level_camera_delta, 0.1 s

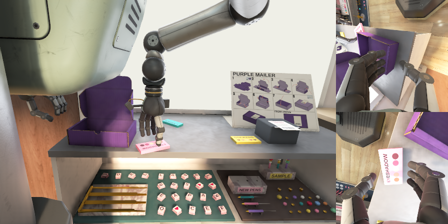R -43 262 592, 0 100 0, -46 0 89, 73, tips 0 -46 145, 23 44 147, 0 44 147, -23 44 147. L -399 198 614, 60 80 3, -80 60 -4, 31, tips 0 25 145, 23 -23 146, 0 -23 146, -23 -23 146. Base. Camera 1029, 1 28 96, 100 -4 0

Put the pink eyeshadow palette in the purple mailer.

R501521499500500500501t500500500i500500500m500500500r500500500 L500500500500500500501t500500500i500500500m500500500r500500500 B500500500
